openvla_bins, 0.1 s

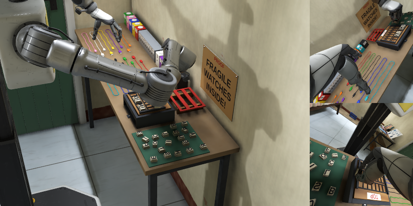R 9 1 1691, -3 83 56, -99 3 -10, 9, tips 16 32 134, 17 66 135, 7 48 68, -11 46 60. L -237 -314 1925, 0 83 55, -100 -5 7, 104, tips 9 10 133, 25 -112 135, 6 -113 135, -11 -113 131. Base. Camera 1048, 0 -83 -56

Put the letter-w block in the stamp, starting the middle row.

123 126 132 129 118 122 0 128 128 128 128 128 128 128 128 128 128 128 128 128 128 128 128 128 128 255 128 128 128 128 128 128 128 128 128 128 128 128 128 128 128
